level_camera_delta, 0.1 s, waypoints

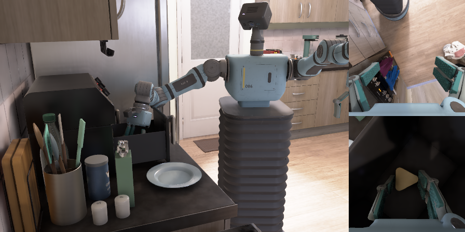R -167 436 1075, -20 93 -31, -84 0 54, 55. L 570 278 902, 0 100 0, 100 0 -5, 120. Camera 500, -1 28 96, 100 2 0

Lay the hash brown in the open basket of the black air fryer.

R500505500499500500497 L500500499
